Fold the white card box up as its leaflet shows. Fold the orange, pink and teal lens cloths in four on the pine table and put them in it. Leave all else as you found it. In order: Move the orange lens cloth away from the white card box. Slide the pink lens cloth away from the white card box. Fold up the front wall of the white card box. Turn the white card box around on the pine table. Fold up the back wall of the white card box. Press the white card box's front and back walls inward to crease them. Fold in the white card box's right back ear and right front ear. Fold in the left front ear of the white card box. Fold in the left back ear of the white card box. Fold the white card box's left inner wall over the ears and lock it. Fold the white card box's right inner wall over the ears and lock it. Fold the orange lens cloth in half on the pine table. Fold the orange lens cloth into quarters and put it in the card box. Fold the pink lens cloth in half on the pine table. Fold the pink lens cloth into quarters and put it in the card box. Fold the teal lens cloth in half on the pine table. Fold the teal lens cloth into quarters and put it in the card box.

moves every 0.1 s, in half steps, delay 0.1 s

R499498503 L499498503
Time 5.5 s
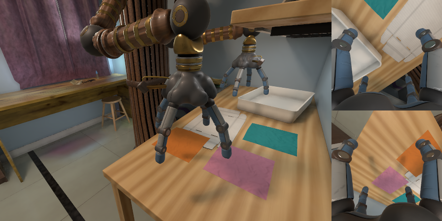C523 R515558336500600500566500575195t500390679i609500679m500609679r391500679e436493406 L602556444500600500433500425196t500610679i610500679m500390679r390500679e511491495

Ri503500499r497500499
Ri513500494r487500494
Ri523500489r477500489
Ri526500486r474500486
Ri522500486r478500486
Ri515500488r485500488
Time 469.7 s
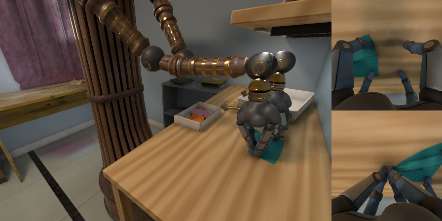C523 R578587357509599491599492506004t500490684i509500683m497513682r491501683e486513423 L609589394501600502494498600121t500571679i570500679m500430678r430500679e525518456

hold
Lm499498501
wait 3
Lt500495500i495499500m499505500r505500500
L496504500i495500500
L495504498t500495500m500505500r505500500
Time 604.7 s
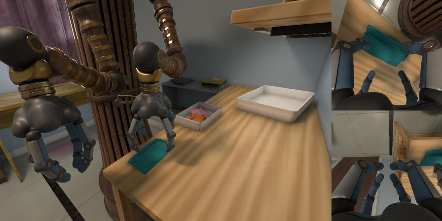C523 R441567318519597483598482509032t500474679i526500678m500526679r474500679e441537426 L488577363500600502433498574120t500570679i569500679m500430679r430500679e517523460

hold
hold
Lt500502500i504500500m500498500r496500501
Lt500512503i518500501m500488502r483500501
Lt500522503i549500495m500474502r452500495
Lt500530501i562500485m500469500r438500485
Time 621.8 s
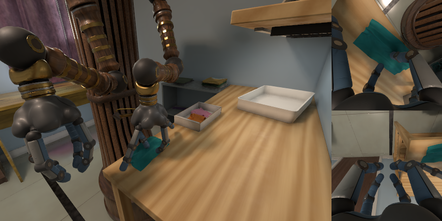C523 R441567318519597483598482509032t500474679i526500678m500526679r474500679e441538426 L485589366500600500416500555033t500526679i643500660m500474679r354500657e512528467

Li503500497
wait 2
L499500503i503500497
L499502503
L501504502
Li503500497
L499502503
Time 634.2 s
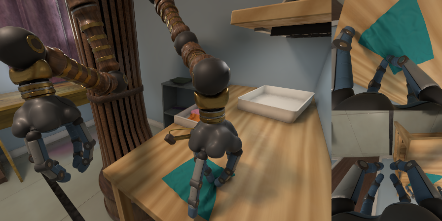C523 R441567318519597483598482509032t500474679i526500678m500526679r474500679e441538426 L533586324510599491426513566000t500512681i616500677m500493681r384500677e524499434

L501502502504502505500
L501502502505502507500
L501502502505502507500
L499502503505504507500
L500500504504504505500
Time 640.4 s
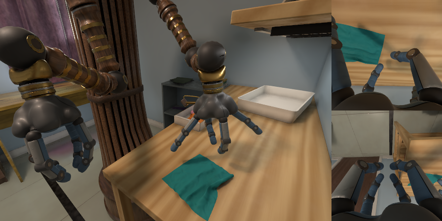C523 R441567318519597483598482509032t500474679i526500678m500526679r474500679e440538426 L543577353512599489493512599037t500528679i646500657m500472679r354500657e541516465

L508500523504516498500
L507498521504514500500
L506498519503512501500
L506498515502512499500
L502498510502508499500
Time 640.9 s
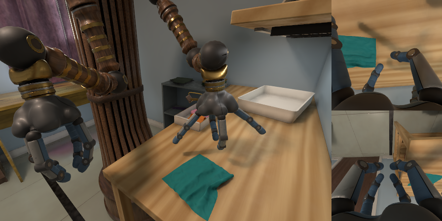C523 R441567318519597483598482509032t500474679i526500678m500526679r474500679e440538426 L544578358512599490507510599037t500528679i646500657m500472679r354500657e543518469

L502496506
hold
L499498503500500500500
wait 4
R503498501
R506496499
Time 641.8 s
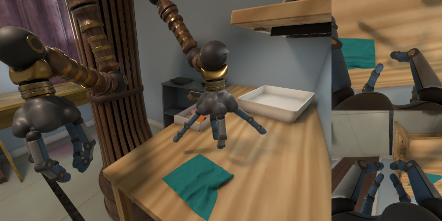C523 R441567318519597483598482509032t500474679i526500678m500526679r474500679e440538426 L545577358511599490508509599037t500528679i646500657m500472679r354500657e543518469

R507494497499500498500
R511494495e503498492
R515494494
R517492493499502498500
R518490492
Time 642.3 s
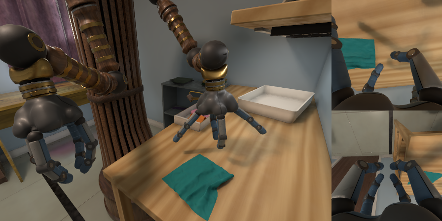C523 R444566316520597483598482509032t500474679i526500678m500526679r474500679e440538424 L545577358511599490508509599037t500528679i646500657m500472679r354500657e543517469

R521490489497502497500e506498489
R523490488e508498488
R526490489
R528488488498502496500
R529488485e502498484 L501498502
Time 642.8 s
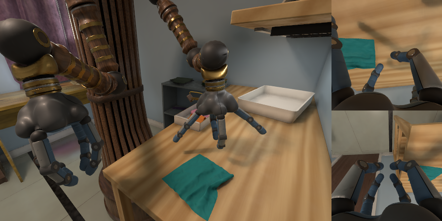C523 R450563312521596481598480508032t500474679i526500678m500526679r474500679e441537420 L545577358511599490508509599037t500528679i646500657m500472679r354500657e543518469

R530488485498502496500e497500482
R531488487e497500482
R531488487497502499500e499500483
R532488488497502499500e497500484
R532488488499502498500e497498482
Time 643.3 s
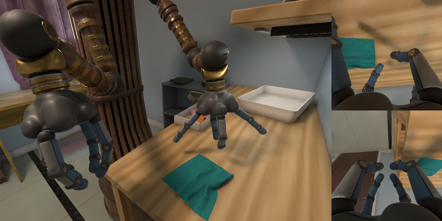C523 R459561307522595480597479506032t500474679i526500678m500526679r474500679e440537415 L545577358511599490508509599037t500528679i646500657m500472679r354500657e543518469

R532488488499502498500e497498482
R533490490499504498500e495500483
R534492492e494500485
R533494495499502498500e494500485
R532496497e494500485
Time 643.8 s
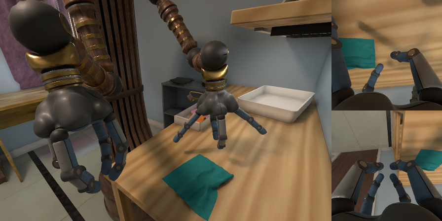C523 R468558304522595480597478504032t500474679i526500678m500526679r474500679e438537410 L545577358511599490508509599037t500528679i646500657m500472679r354500657e543517469

R530498498500502500500e493500483
R530500498e491500484
R529504501501504502500e492500486
R528504505e492500486
R527506506501502502500e490500487
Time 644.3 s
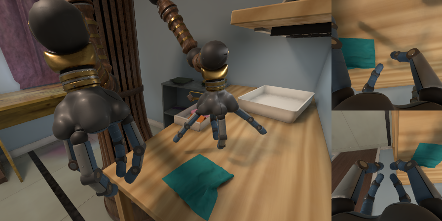C523 R476559303521596480598479501032t500474679i526500678m500526679r474500679e435537407 L545577358511599490508509599037t500528679i646500657m500472679r354500657e543517469

R525508509503502501500e491500489
R522510510503502501500e491500489
R521514513503502503500e490500491
R522516515503504503500e490500491
R520516515e491500493
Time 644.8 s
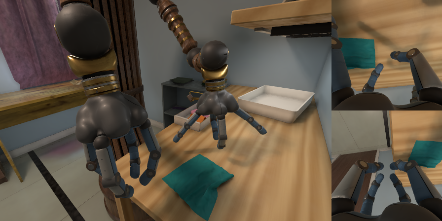C523 R483563305518597482598482498032t500474679i526500678m500526679r474500679e432537404 L545577358511599490508509599037t500528679i646500657m500472679r354500657e543517469

R518516516503502503500e491502493
R517516519503502503500e492500492
R517518519503502503500e493500494
R515520520503502503500e491500495
R511520521503504503500e492500497
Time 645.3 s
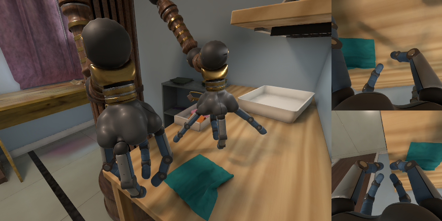C523 R488568309514598485599485495032t500474679i526500678m500526679r474500679e428538404 L545577358511599490508509599037t500528679i646500657m500472679r354500657e543517469

R511518521503504503500e492500497
R511518519503502503500e494500496
R509518520503502503500e495500498
R507516521503502503500e495502498
R506514519e497502497
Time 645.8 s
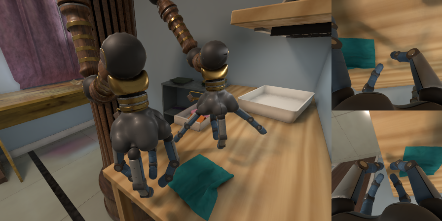C523 R491574314511599488599488492032t500474679i526500678m500526679r474500679e426538404 L545577358511599490508509599037t500528679i646500657m500472679r354500657e543517469

R507514517501502502500e497500497
R507512517502502504500e498498496
R505510515e498498496
R504510514503500501500
R503508512
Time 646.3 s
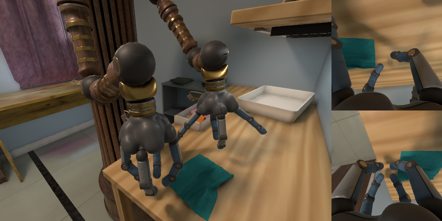C523 R492578318508599489599491490032t500474679i526500678m500526679r474500679e425539404 L545577358511599490508509599037t500528679i646500657m500472679r354500657e543517469

R502504510
R501502508501502502500
R501502506
R500500504500500500500
R499498503
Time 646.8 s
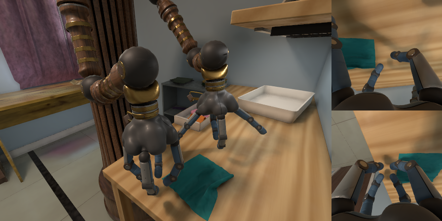C523 R493580319507599491599492489032t500474679i526500678m500526679r474500679e425539405 L545577358511599490508509599037t500528679i646500657m500472679r354500657e543517469

hold
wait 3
R501496502
hold
hold
hold
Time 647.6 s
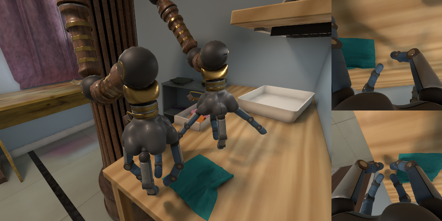C523 R493580319508599491599491489032t500474679i526500678m500526679r474500679e425539405 L545577358511599490508509599037t500528679i646500657m500472679r354500657e543517469

Lt500506503i497500503m500494503r503500503
Lt500529508i487500510m500471507r512500510
Lt500554507i475500517m500442506r525500517
Lt500564500i469500518m500430498r531500518
Lt500551493i476500512m500445493r525500513
Lt500530492i486500506
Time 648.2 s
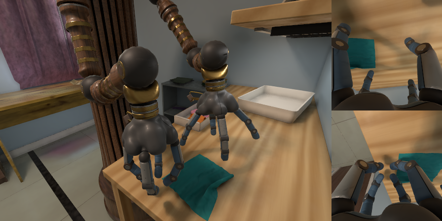C523 R493580319508599491599491489032t500474679i526500678m500526679r474500679e425539405 L545577358511599490508509599175t500597684i616500677m500402683r384500677e543517469

Lt500514495r506500502
Lm500496498
hold
Lt500499500
Rt500499500i501500500m500501500r499500500 Lt500496500i498500500m500501500r501500500
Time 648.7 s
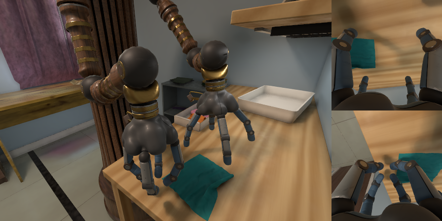C523 R493580319508599491599491489032t500474679i526500678m500526679r474500679e425539405 L545577358511599490508509599196t500610679i610500679m500390679r391500679e543517469

Rt500493500i507500500m500506500r494500500 Lt500490500i493500500m500507500r507500500
R502498504t500488500i512500500m500512500r488500500 L499500503t500488500i488500500m500512500r512500500
Rt500486500i514500501m500514501r486500500 L498500501t500490500i488500500m500511500r512500500
R502500504501500502500t500491500m500511501 L496498502501500502500t500493500i489500500m500511500r511500500
R502500504i506500500m500506500 L496498502t500495500i489500500m500511500r511500500
R503498503 L497500499t500495500i489500500m500511500r511500500
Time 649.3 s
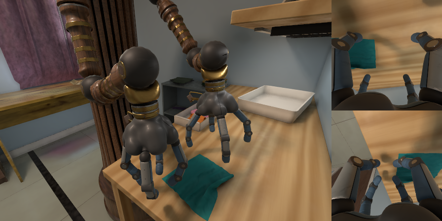C523 R493580320507599491599492489061t500459679i540500679m500540679r460500679e425538404 L544578358511599491508508599169t500595679i594500679m500406679r406500679e543517469

R503498503 L497500499502502499500t500494500i489500500m500511500r511500500
R502500504501500502500 L498500501503502501500t500493500i489500500m500511500r511500500
R502500504 L496500502t500492500i489500500m500511500r512500500
R503500503 L496500502t500492500i488500500m500511500r512500500
R504500505 L496500500501500502500t500491500i488500500m500511500r512500500
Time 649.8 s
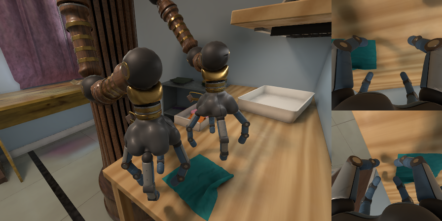C523 R494580320506599492599493489063t500459679i541500679m500541679r459500679e426538404 L543578357510599492509507599142t500584679i577500679m500423679r424500679e543516467

R502500506501500502500 L496500500t500491500i488500500m500512500r512500500
R502500504 L497500499503500501500t500491500i488500500m500512500r512500500
R503500503501500502500 L498502501t500491500i488500500m500512500r512500500
R503500503 L498502501t500489500i488500500m500512500r512500500
R503500503 L496500500501500502500t500488500i488500500m500513500r512500500
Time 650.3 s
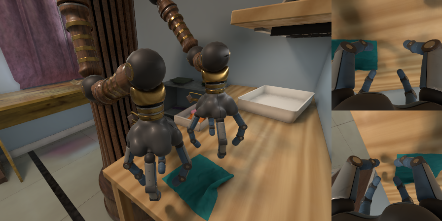C523 R495581320505600492599495489063t500459679i541500679m500541679r459500679e426538403 L543579357509599494509505599111t500570679i559500679m500440679r441500679e543516465

R502502506501500502500 L496500500t500488500i487500500m500513500r513500500
R502502506 L496500500503502501500t500488500i487500500m500513500r512500500
R503502503501500502500 L496502502t500488500i494500500m500506500r506500500
R503500503 L498502501t500488500i495500500m500505500r504500500
R504500505501500502500 L498502501501500502500i499500500
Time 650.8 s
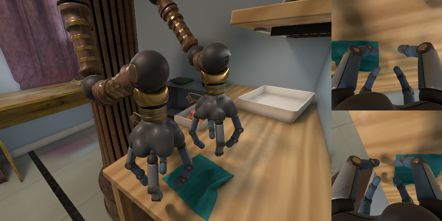C523 R496582320503600493599496489063t500459679i541500679m500541679r459500679e427538402 L542580356508600495510504599075t500551679i543500679m500456679r457500679e542515464

R502500506 L497502499503500501500t500497499i492500498m500508498r508500498
R502502504501500502500 L496502500503500501500t500497500i499500500m500501500r501500500
R503502503 L496502502t500497499i497500499m500503499r503500499
R503502503 L498502501501500502500t500493498i493500497m500508497r507500497
R504502505501500502500 L498502501t500498500i502500500m500498500r498500500
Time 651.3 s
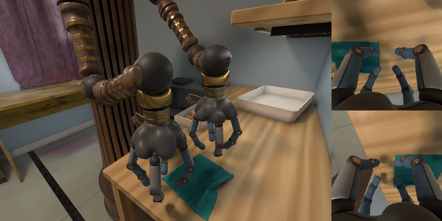C523 R496583321502600494599498489063t500459679i541500679m500541679r459500679e428538401 L541581356507600497510502600063t500543678i539500678m500461678r461500678e542514462

L496502502501502502500
R503500503 L496504502
R502502504501500502500 L498504501
R502502504 L498504501502500499500
R502502504 L498502501503500501500
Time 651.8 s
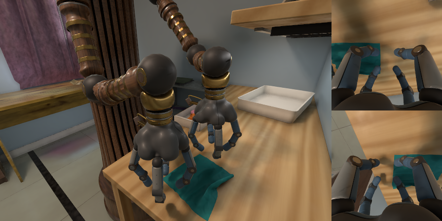C523 R497584321500600495599499489063t500459679i541500679m500541679r459500679e429537400 L540582355506600498511501599063t500542679i541500678m500459678r459500678e542513461

R502502504 L497502499
R502502506501500502500 L497502499
R504502505 L498504501
R503502503 L498504501501500502500
R501502502 L496504502
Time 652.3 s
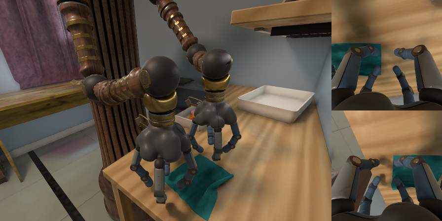C523 R498585322499600495599500489063t500459679i541500679m500541679r459500679e429537400 L540584355505600499511500599063t500542679i541500678m500459679r459500678e541512459

R501502502501500502500 L498504501
R502502504 L499504503502500499500
R502502504 L499504503
R502502504 L498504501
R502502504 L496504502501500502500
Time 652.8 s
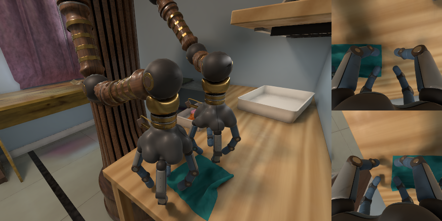C523 R498586322498600496599501489063t500459679i541500679m500541679r459500679e430537400 L539585354505600501511499599063t500542679i541500678m500459679r459500678e541512458

R502502504501500502500 L498504501
L499504503
R501502502 L499504503
L499504503
R500500504 L498502501
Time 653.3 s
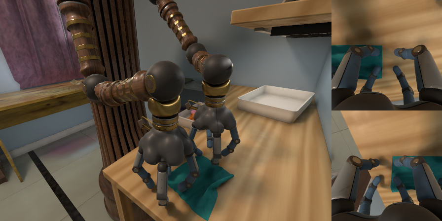C523 R499587322497600497599502489063t500459679i541500679m500541679r459500679e430537399 L539587354504600501511498599063t500542679i541500678m500459679r459500678e540512457

R502500504500500500500 L499502503501502502500
R501502502501500502500 L499502503
L499502503
R501500502 L499502503
hold
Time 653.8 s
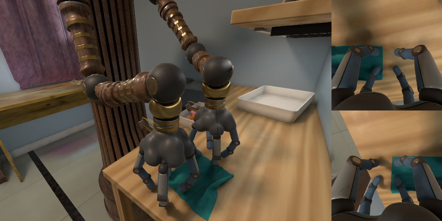C523 R499588322497600497599503489063t500459679i541500679m500541679r459500679e430537399 L538588354503600502511498599063t500542679i541500678m500459679r459500678e540512457

hold
hold
R499500503 L501500502
R499504503 L501504502
R499506503 L499504503
R499504503 L499504503
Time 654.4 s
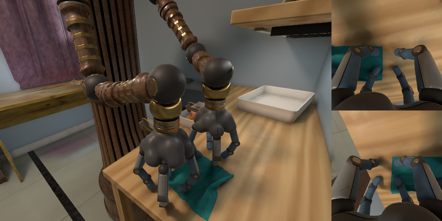C523 R499589322497600497599503489063t500459679i541500678m501541679r459500679e430537399 L539589354503600502511498599063t500542679i541500678m500459678r459500678e540512457

R499504503 L499506503
L500508504502500499500i501500501
Ri500501501m499500501
Lm501499501
R499504503
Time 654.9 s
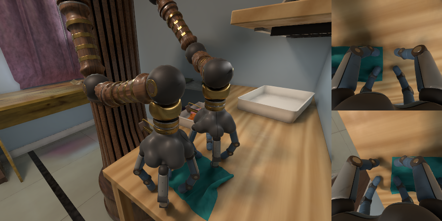C523 R499589322497600497599502489062t500459679i541500679m500541679r459500679e430536399 L538589354503600502511498599063t500542679i541500678m500459678r459500678e540511456

Ri501501501 L500506504
Li501500502m501499502
Li502500502
hold
R498504505m499501500 L498508505
R494504507i502501501 L495506509m501498501
R491504510 L492506512i502499501
R490504513 L490506513
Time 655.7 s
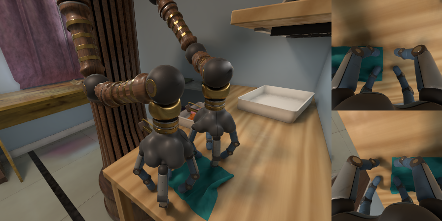C523 R499589323497600497599502489063t500459679i540501678m499542679r459500679e430537400 L538589354503600502511498599063t500542679i540499679m500459679r459500678e540512457

R489504516m501500501 L491508515i503500501
R489504516i504499502 L489506516502500499500i504501501
R489504516m502500501 L490506517
R489506516 L490506517
R487506516i504499501m503500500 L487508516i504502501
